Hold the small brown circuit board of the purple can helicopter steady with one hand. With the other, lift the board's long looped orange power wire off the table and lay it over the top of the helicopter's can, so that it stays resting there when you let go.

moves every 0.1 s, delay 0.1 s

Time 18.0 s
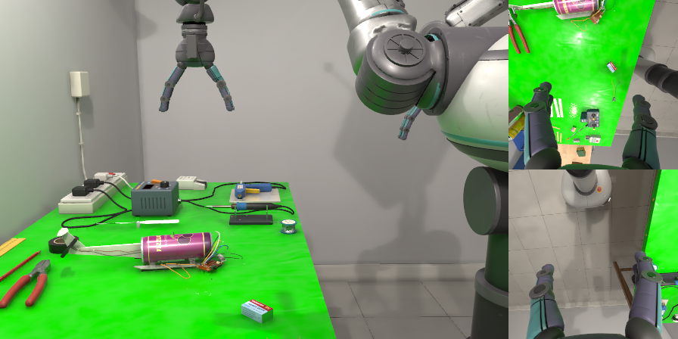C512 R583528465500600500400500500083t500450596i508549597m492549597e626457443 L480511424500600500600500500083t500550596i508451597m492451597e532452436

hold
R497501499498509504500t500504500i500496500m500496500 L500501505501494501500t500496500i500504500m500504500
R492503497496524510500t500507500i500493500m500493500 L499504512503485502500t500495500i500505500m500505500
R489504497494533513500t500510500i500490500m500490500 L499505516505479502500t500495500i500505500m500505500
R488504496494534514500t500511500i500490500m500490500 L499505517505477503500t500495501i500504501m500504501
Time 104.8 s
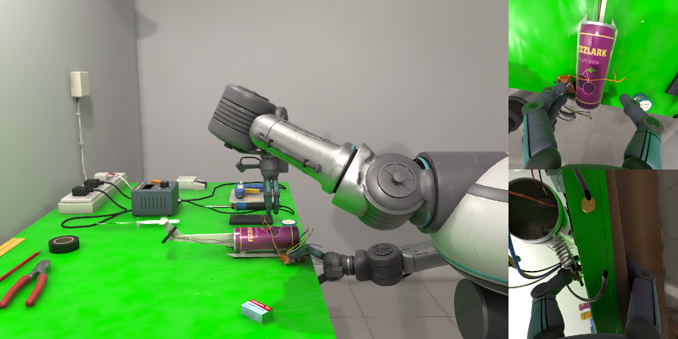C512 R521594465406517530514598490035t500478596i508523597m492525597e615572447 L509566480500600500486500599057t500535596i508466597m492466597e496516426

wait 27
L509500499503500507500t500504500i500496500m500496500
L518500498506501513500t500507500i500493500m500493500
L521499498507501515500t500510500i500490500m500490500
L521499498507501516500t500510500i500490500m500490500
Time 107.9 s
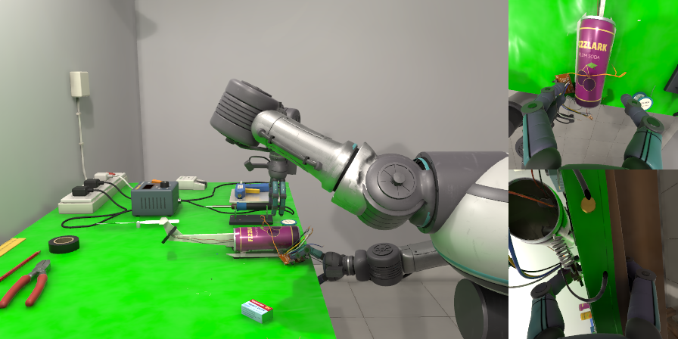C512 R521594465406517530514598490035t500478596i508523597m492525596e615572447 L514566479487599506488493599066t500539596i508461597m492462597e499512427

L521500498507500516500
L519500498507500514500t500504500e516487511
L512500499504501508500
hold
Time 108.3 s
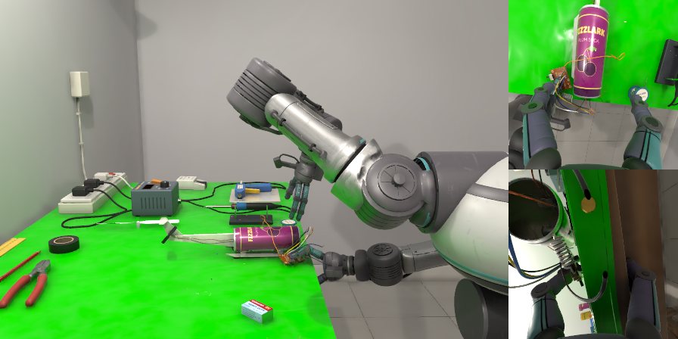C512 R521594465406517530514598490035t500478596i508523597m492525596e615572447 L522566479465592516491480598083t500548596i508453597m492453597e505506431

hold
L500499499500500500500
hold
hold
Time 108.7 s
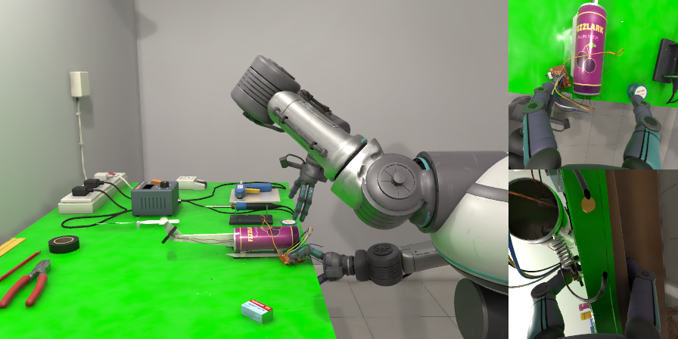C512 R521594465406517530514598490035t500478596i508523597m492525596e615572447 L522566479465592516492480598083t500548596i508453597m492453597e505506431

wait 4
L500500500
hold
hold
hold
Rt500511498i500490498m500495500
Rt500503500i500497500m500499500
Rt500499500i500501500m500501500
hold
Ri500501500m500501500
Rt500499500i500501500m500501500
Rt500497500i500503500m500504500
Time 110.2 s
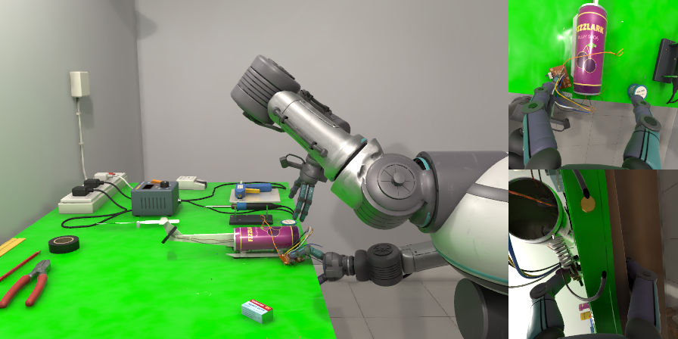C512 R521594465406517530514598490039t500475596i508525597m492526596e615572447 L522566479465592516492480598083t500548596i508453597m492453597e505506431

Rt500492500i500506500m500508500
Rt500491500i500507500m500510500
Rt500494500m500507500
Rm500502500
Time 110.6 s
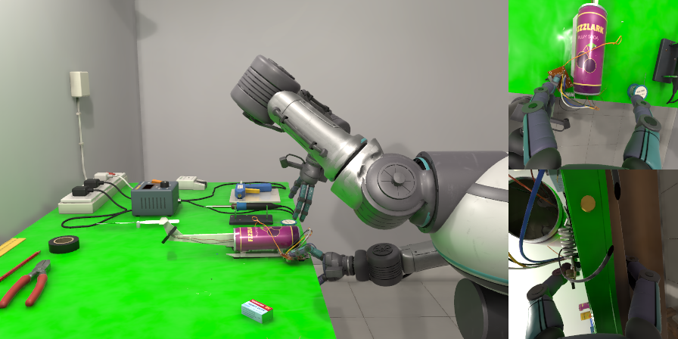C512 R521594465406517530514598490053t500468596i508530597m492534597e615572447 L522566479465592516492480598083t500548596i508453597m492453597e505506431

Rm500498500
R502500499t500498500i500503500m500499500
R509500497
R518499494
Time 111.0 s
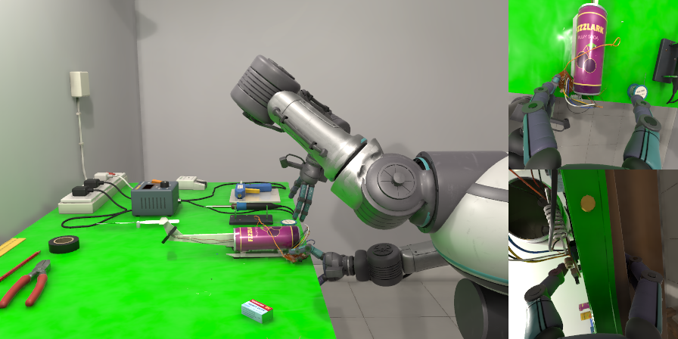C512 R522594465406517530514598490056t500466596i508533597m492534597e617572448 L522566479465592516492480598083t500548596i508453597m492453597e505506431

R527499491
R533500489
R536500488
R533499489
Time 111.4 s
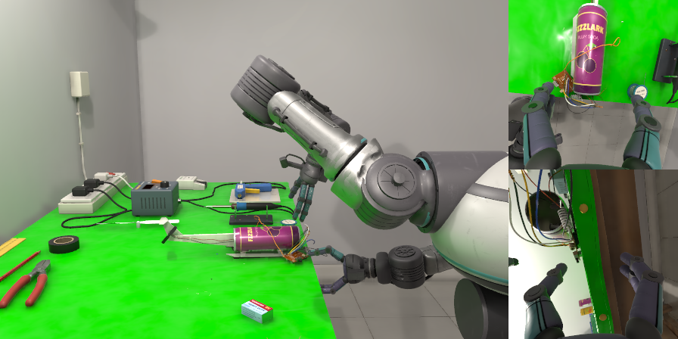C512 R535594461406517530514598490058t500465596i508534597m492534597e630572452 L522566479465592516492480598083t500548596i508453597m492453597e505506431

R519499493
hold
R501500500
hold
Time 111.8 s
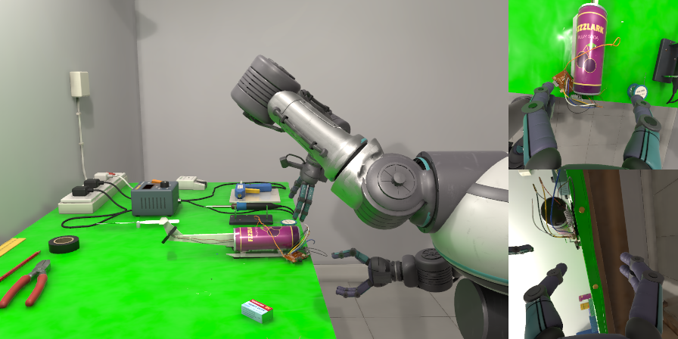C512 R542594458406517530514598490058t500465596i508534597m492534597e635572452 L522566479465592516492480598083t500548596i508453597m492453597e505506431

hold
L499511500t500498500i500502500m500501500
L498522501t500495502i500503501m500502501
L497525501501500501500t500491503i500506502m500506502
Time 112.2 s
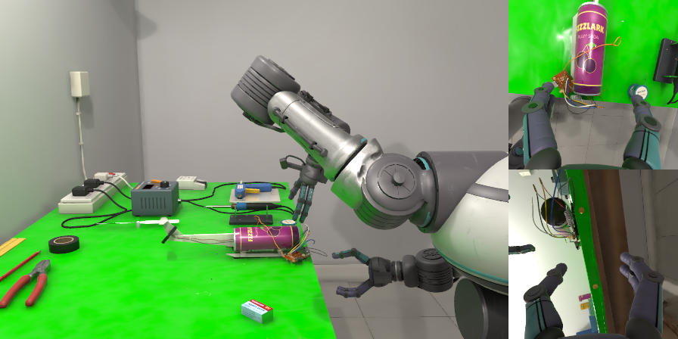C512 R542594458406517530514598490058t500465596i508534597m492534597e635572452 L522569479465592516492480598082t500547596i508454597m492454597e506507432

L497524500t500498500i500502500m500502500
L498521501t500500499m500500499
L498517501t500497500i500503500m500502500
L497513501t500501499i500500499m500500499e498509504
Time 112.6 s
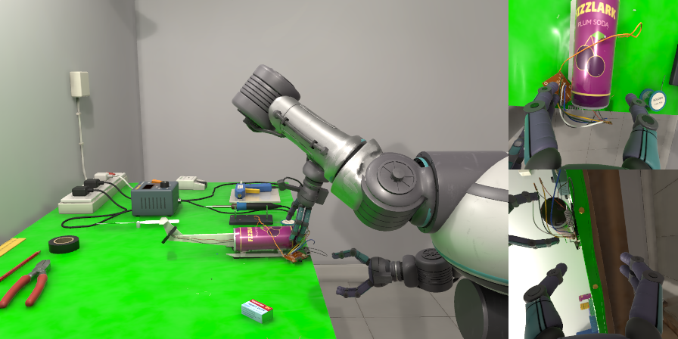C512 R542594458406517530514598490058t500465596i508534597m492534597e635572452 L521579479464592517492479597075t500543597i508457598m492456597e506510436

L497511501t500498500i500501500m500501500
Lt500503499i500498499m500500499
L500501500
hold
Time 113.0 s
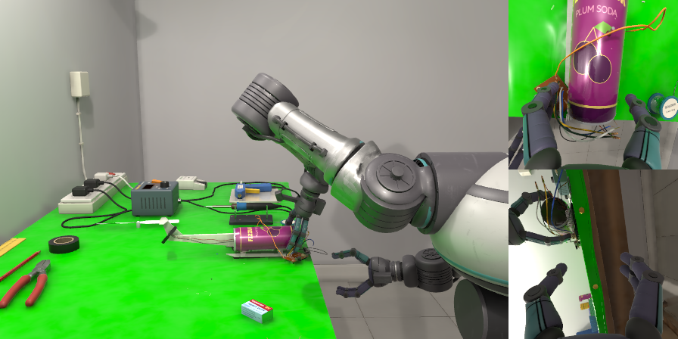C512 R542594458406517530514598490058t500465596i508534597m492534597e635572453 L520583480464592517492479597075t500543596i508457597m492457597e506513437

Lt500497500i500503500m500502500
Lt500495500i500505500m500505500
Li500505500m500505500
Lt500497500i500505500m500505500
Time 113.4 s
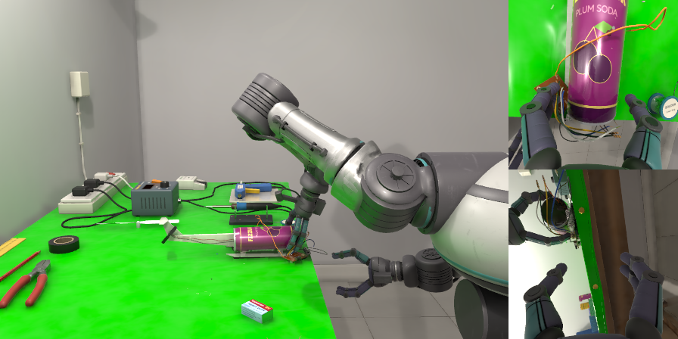C512 R542594458406517530514598490058t500465596i508534597m492534597e635572453 L520583480464592517492479597068t500540596i508461597m492461597e506513437

Lt500498500i500505500m500505500
Lt500498500i500505500m500505500
Lt500498500i500505500m500505500
Lt500497500i500505500m500505500
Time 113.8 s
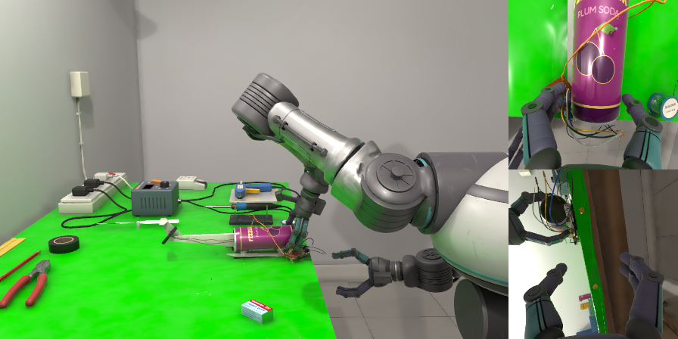C512 R542594458406517530514598490058t500465596i508534597m492534597e635572453 L520583480464592517492479597060t500537596i508466597m492466597e506513437

Li500505500m500505500
Lt500497500i500505500m500505500
Lt500501500i500505500m500505500
Li500505500m500505500
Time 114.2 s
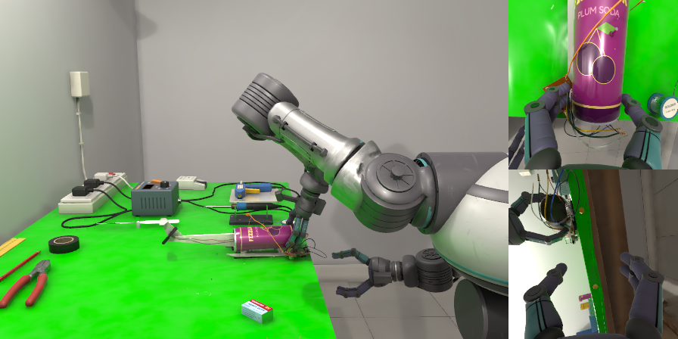C512 R542594458406517530514598490058t500465596i508534597m492534597e635572453 L520583480464592517492479597054t500536596i508471597m492470597e506513437

Li500505500m500505500
Li500505500m500505500
Li500505500m500505500
Li500505500m500505500
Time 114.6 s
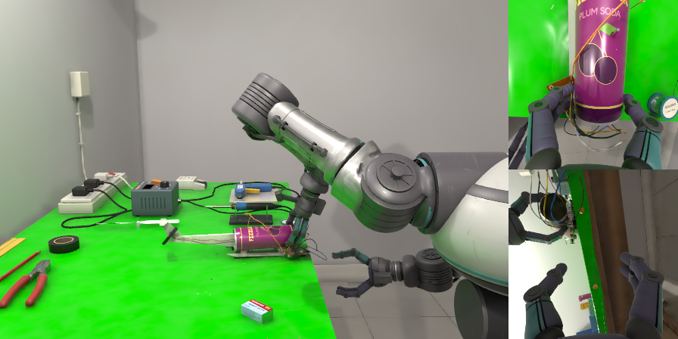C512 R542594458406517530514598490058t500465596i508534597m492534597e635572453 L520583480464592517492479597052t500538596i508475597m492474597e506513437

Li500500499m500505500
Li500499500m500505500
Lm500505500
Lm500505500
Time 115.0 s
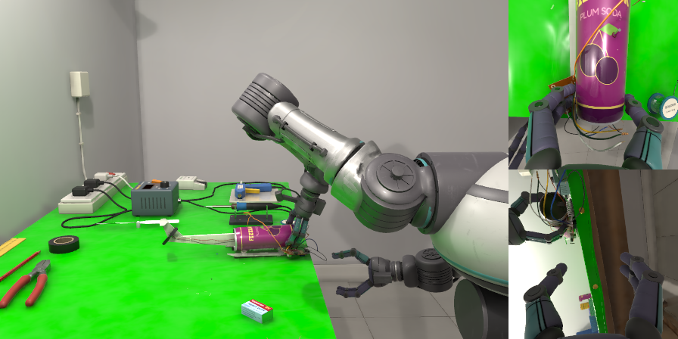C512 R542594458406517530514598490058t500465596i508534597m492534597e635572453 L520583480464592517492479597052t500539596i508475597m492477597e506513437

Lm500506500
hold
Lt500493500i500501500m500502499
Lt500488500i500505499m500505498
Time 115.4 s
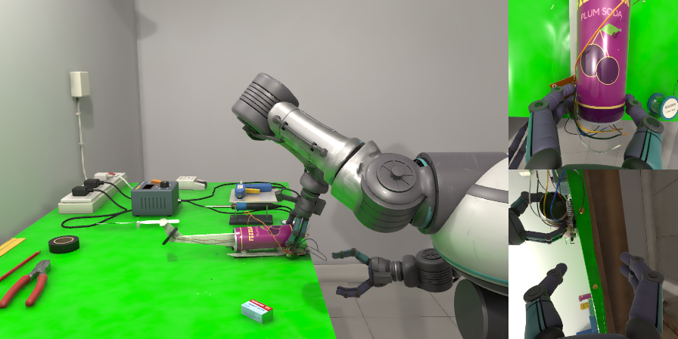C512 R542594458406517530514598490058t500465596i508534597m492534597e635572453 L520583480464592517492479597051t500539596i508475597m492477598e506513437

Lt500486500i500506499m500507498
hold
hold
hold
L496500499
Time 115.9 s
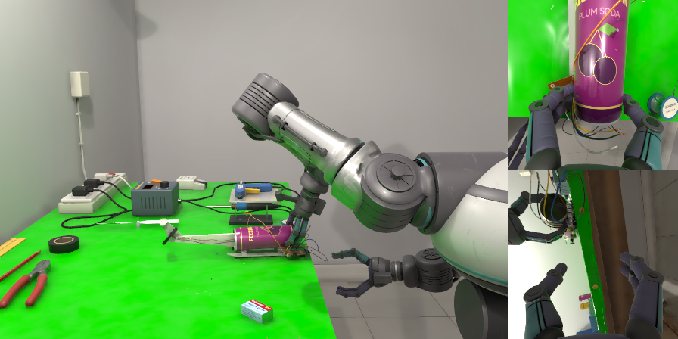C512 R542594458406517530514598490058t500465596i508534597m492534597e635572453 L520583480464592517492479597049t500536596i508476597m492476597e506513437

L490500497500499500500
L483500495500498500500
L477499494500498500500
L473500493500498500500
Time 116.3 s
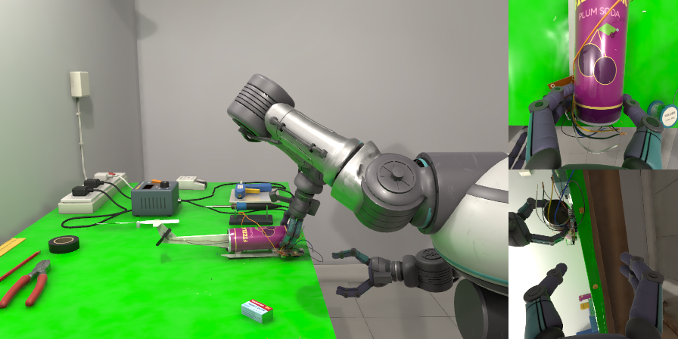C512 R542594458406517530514598490058t500465596i508534597m492534597e635572453 L514583478464592516491479597048t500536596i508476597m492476597e501514432

L472500492500498500500
L472500492500497500500e484510480
L471500493500497500500e485512480
L471500493500498500500e487512481
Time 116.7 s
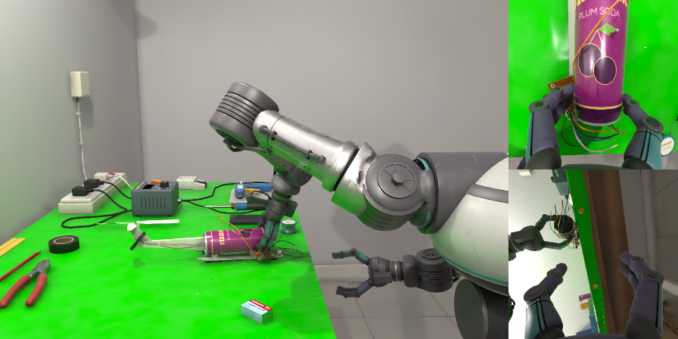C512 R542594458406517530514598490058t500465596i508534597m492534597e635572452 L502583475463592515487479597048t500536596i508476597m492476597e495518423

L471500492500498500500
L471500492499497500500
L471500492499497500500
L472500493500498500500
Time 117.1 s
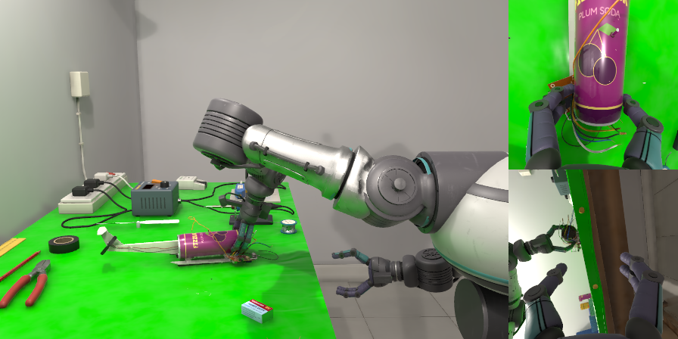C512 R542594458406517530514598490058t500465596i508534597m492534597e635572452 L489583472463592513483479596048t500536596i508476597m492476597e490522416

L475500493500498500500
L478500494500498501500
L481500495e501494496
L487500496500499500500t500490500i500504500m500506499e503489500
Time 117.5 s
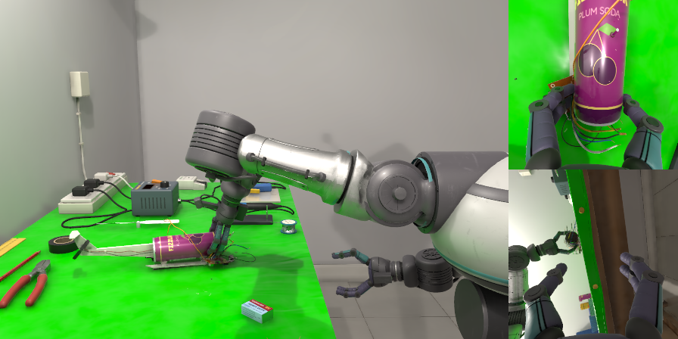C512 R542594458406517530514598490058t500465596i508534597m492534597e635572452 L478583469462592513481479596048t500536596i508476597m492476597e489523412

L494499498t500496501i500497501m500498501
Lt500502500i500488500m500488500
L500500500t500505500i500486500m500485500
Lt500505500i500488500m500486499
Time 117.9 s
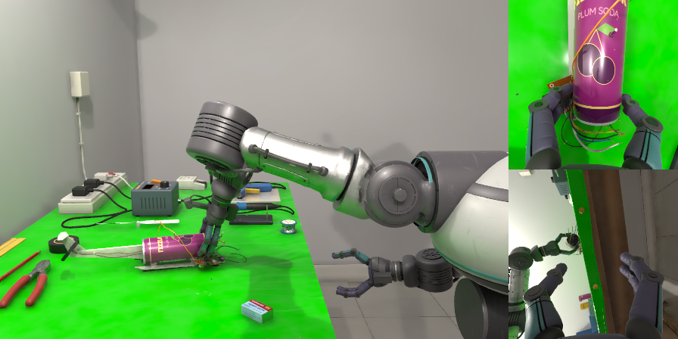C512 R542594458406517530514598490058t500465596i508534597m492534597e635572452 L475583468462592512480479596055t500536596i508470597m492470598e490521412

Lm500493499
Lt500501500
hold
Li500500499
